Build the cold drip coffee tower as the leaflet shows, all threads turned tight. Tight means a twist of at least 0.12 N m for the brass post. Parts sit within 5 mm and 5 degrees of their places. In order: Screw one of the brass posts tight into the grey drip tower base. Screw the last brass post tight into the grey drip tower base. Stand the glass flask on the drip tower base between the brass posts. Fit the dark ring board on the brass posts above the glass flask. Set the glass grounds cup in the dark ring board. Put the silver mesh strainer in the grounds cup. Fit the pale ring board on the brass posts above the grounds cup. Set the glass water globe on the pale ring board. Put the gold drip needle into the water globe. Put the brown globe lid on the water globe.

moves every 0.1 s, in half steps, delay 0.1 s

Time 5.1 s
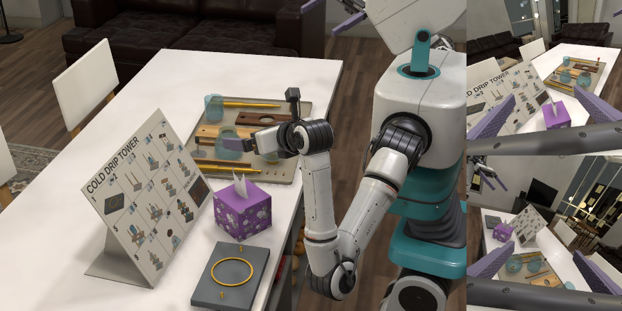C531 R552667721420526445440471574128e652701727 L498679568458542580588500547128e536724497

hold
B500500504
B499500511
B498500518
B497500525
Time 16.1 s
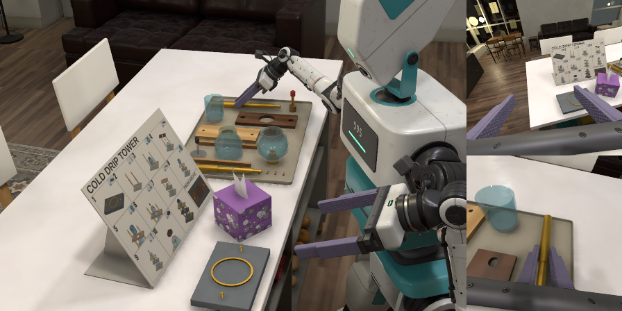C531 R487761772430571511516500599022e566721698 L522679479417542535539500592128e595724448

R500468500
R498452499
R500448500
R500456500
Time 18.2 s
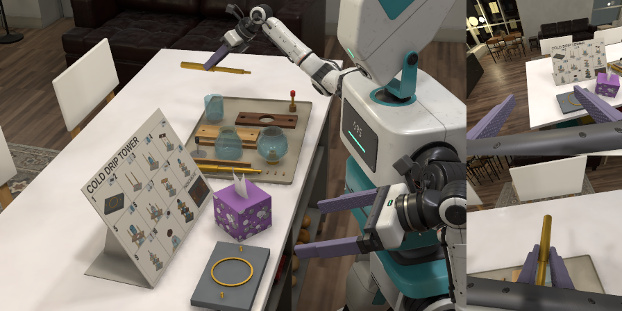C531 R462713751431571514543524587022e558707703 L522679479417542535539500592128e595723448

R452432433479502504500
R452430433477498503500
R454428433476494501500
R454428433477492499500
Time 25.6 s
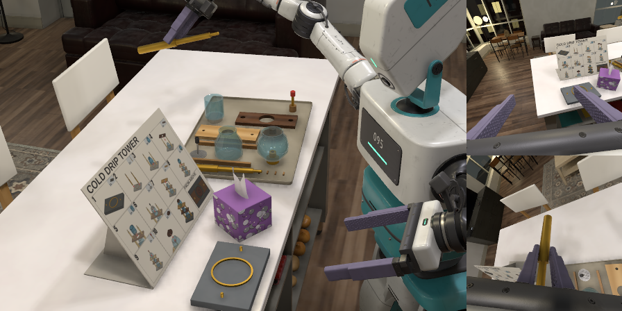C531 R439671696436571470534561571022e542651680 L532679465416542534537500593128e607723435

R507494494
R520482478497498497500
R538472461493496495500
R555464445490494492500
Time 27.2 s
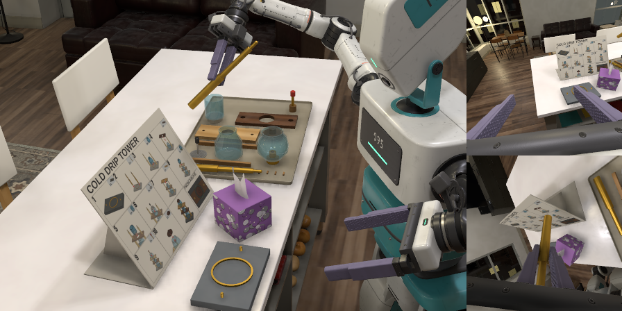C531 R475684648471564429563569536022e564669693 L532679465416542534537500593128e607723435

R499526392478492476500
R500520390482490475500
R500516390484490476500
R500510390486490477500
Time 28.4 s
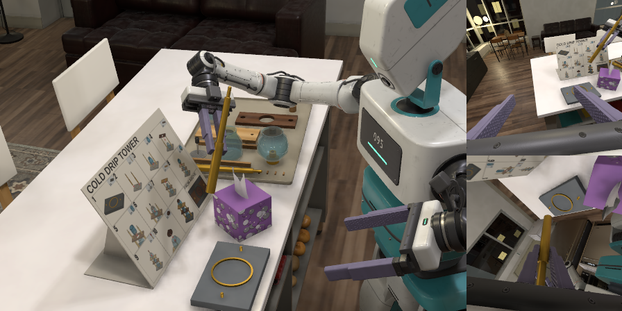C531 R477697575516548414588533535022e522701668 L532679465416542534537500593128e607723435

R508528397510502480500
R507534399513504484500
R506540403517506485500
R503546404518508488500
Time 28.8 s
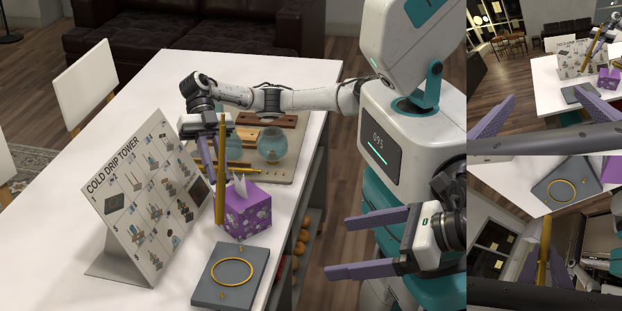C531 R479703552523553419592516536022e512702653 L532679465416542534537500593128e607723435

R498552406521512491500
R495558413522514494500
R490560424520514498500
R489560443515512500500
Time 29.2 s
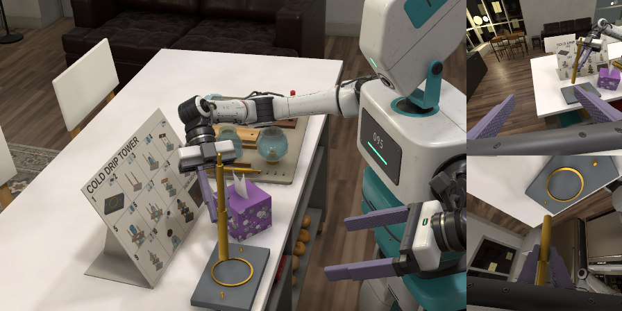C531 R479715531522565427595503531022e505700637 L532679465416542534537500593128e607723435

R491556464510510502500
R494550482504506500500
R498538495502502501500
R497518501
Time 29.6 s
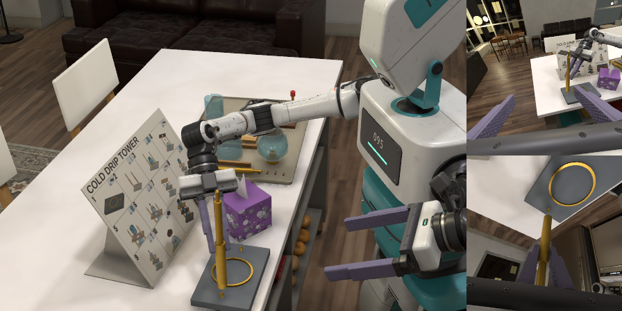C531 R478727522517571432597501525022e503702630 L532679465416542534537500593128e607723435

R499504502500500500500
hold
hold
R499502502499500497500
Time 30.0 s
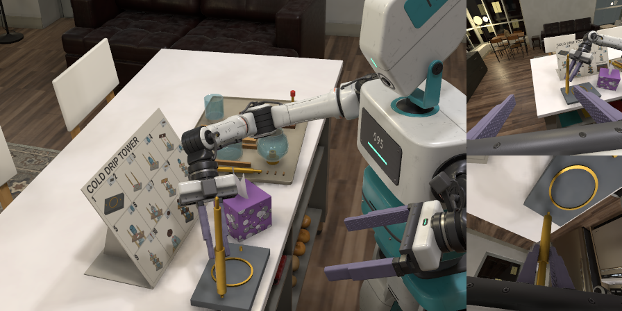C531 R478730522516571432597501524022e504703630 L532679465416542534537500593128e607723435

R498508504
R498510504
R499510502
R500512500
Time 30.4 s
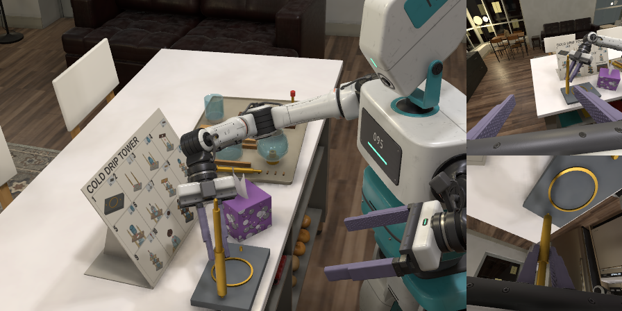C531 R477732522517571432597500524022e504704630 L532679465416542534537500593128e607723435

R500512500
R500506500
hold
hold
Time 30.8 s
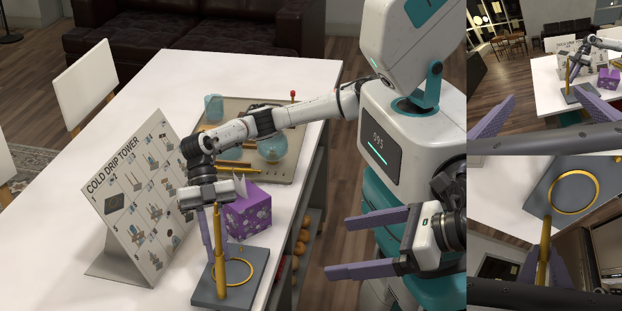C531 R477734522517571432597500524022e504705630 L532679465416542534537500593128e607723435

R500502500500500500522
hold
hold
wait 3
R501494498504500502500
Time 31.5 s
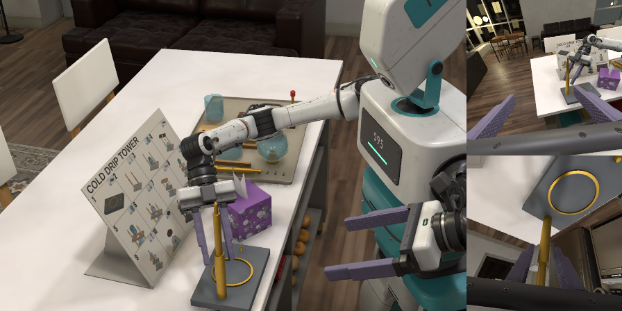C531 R477734522517571432597500524044e504705630 L532679465416542534537500593128e607724435

R501480498512500503500
R502466496520500504500
R502458494527500507500
R502456494531500509500
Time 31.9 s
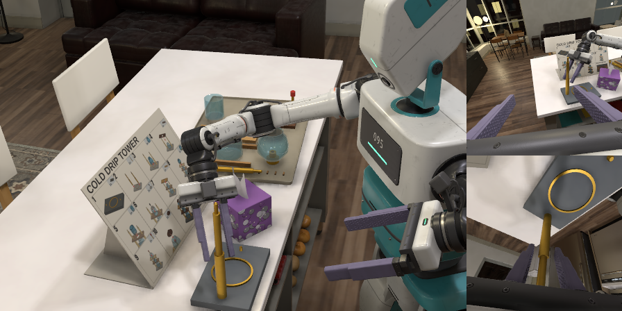C531 R477730522516577438597500524044e502700627 L532679465416542534537500593128e607723435

R502460496534500507500
R500468500536500508500
R499476502535500510500
R499482502535500510500
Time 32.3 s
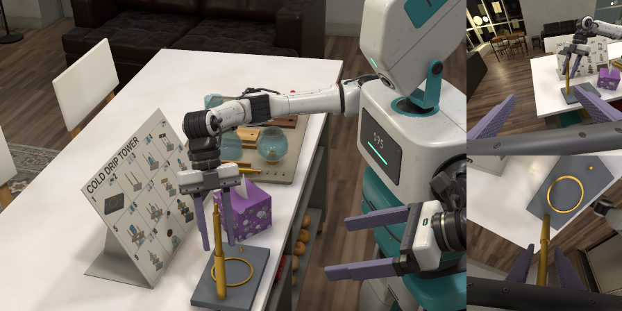C531 R478722521512589456597499524044e500684614 L532679465416542534537500593128e607723435

R499486502536500508500
R499490502534500507500
R498492504531500509500
R498496504527500509500
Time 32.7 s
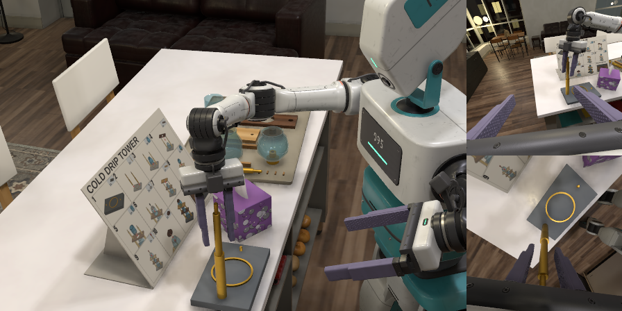C531 R478718521505599484597499524044e502673599 L532679465416542534537500593128e607723435

R499498502519500506500
R501498503511476505486
R499500502504432502500
R499500502500404500500
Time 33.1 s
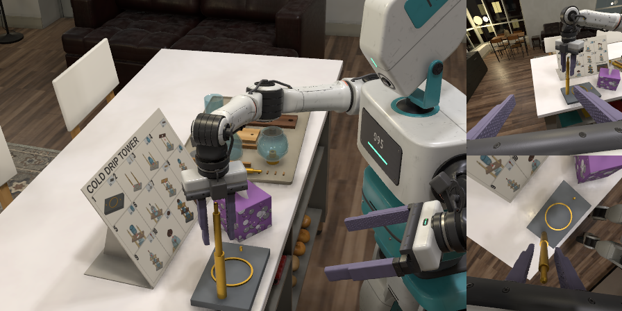C531 R478717522500600500595500531044e506669590 L532679465416542534537500593128e607723435

R500500500500396500500
R500500500500394500500
R501500498500394500500
R500500500500394500500
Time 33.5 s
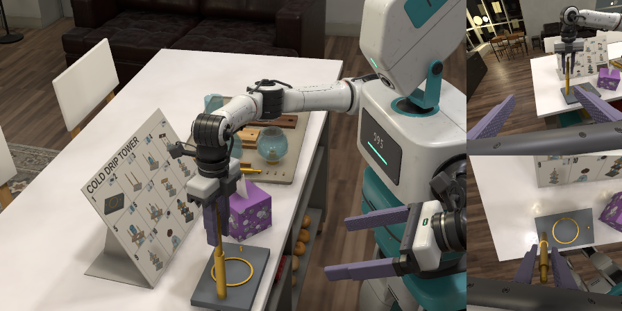C531 R478717522500600500547500588030e506668589 L532679465416542534537500593128e607723435

R500500500500394500500
R500500500500394500500
R500500500498394499500
R500500500498394499500
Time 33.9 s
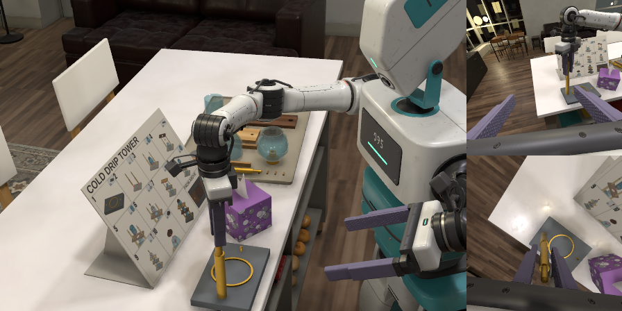C531 R478717522500600501468500595030e506668589 L532679465416542534537500593128e607723435

R500500500500394500500
R500500500500394500500
R500500500500394500500
R498500499500394500500
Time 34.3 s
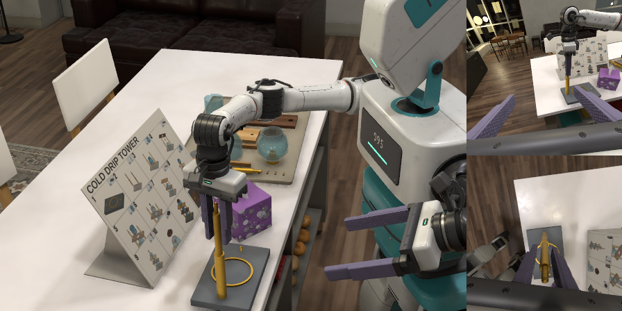C531 R478717522500600500409500542030e506668589 L532679465416542534537500593128e607723435

R500500500500394500500
R500500500500394500500
R500500500500394500500
R500500500500394500500
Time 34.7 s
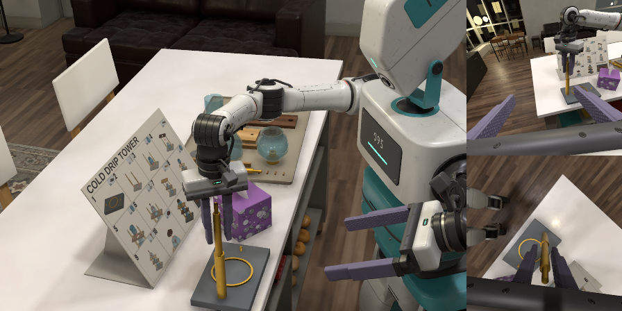C531 R478717522500600500407500464030e506668589 L532679465416542534537500593128e607723435

R500500500500394500500
R500500500500394500500
R500500500500394500500
R500500500500394500500
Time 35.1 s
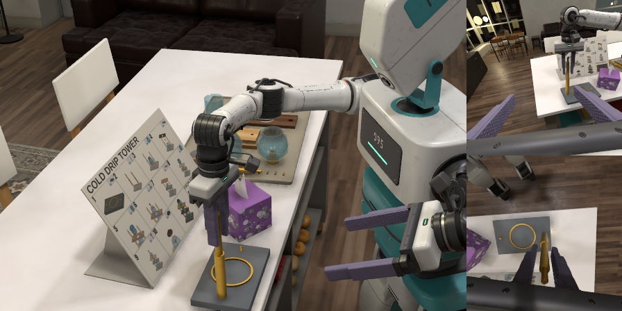C531 R478717522500600500462500407030e506668590 L532679465416542534537500593128e607723435

R500500500500394500500
R500500500500394500500
R500500500500394500500
R500500500500418500500
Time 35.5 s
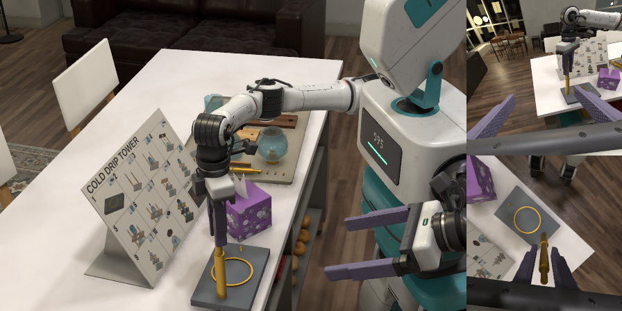C531 R478717522500600500541500409030e506668590 L532679465416542534537500593128e607723435

R500500500500460500500
hold
hold
hold
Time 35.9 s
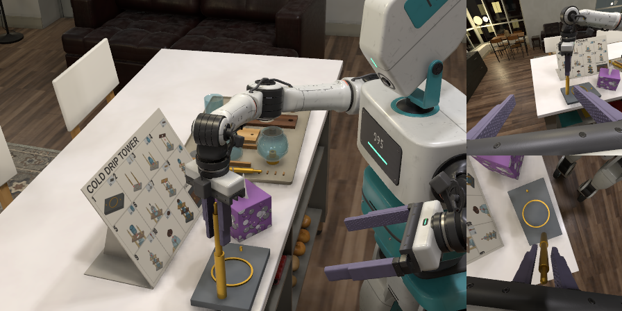C531 R478717522500600500572500431030e506668590 L532679465416542534537500593128e607723435

R500500500500502500470
hold
hold
hold
